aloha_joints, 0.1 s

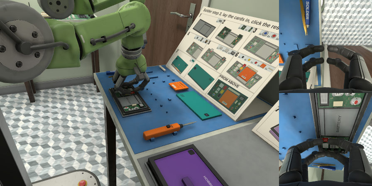R joints -36 -26 38 82 157 98 5, 353 38 15, 10 23 -97, -99 -1 -10, 9, tips 19 -12 131, 18 13 131, -18 6 130, -18 -6 130. L joints 9 -8 30 86 127 138 28, 455 256 85, 1 0 -100, 0 100 0, 6, tips 19 11 130, 18 -11 130, -18 -11 131, -18 11 130. Torso joints 818. Base. Camera 147 -485 350, 36 77 -53, 92 -39 6
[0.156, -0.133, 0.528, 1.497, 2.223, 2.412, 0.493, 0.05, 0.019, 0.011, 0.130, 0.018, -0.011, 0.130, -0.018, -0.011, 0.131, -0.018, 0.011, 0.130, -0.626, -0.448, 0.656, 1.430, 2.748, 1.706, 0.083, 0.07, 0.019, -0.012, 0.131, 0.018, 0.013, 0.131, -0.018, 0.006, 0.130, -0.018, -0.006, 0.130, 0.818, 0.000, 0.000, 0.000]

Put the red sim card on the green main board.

[0.156, -0.133, 0.529, 1.497, 2.223, 2.412, 0.493, 0.05, 0.019, 0.011, 0.130, 0.018, -0.010, 0.130, -0.018, -0.011, 0.130, -0.018, 0.011, 0.130, -0.629, -0.448, 0.655, 1.430, 2.749, 1.704, 0.087, 0.06, 0.019, -0.012, 0.131, 0.018, 0.013, 0.131, -0.018, 0.006, 0.130, -0.018, -0.006, 0.130, 0.818, 0.000, 0.000, 0.000]
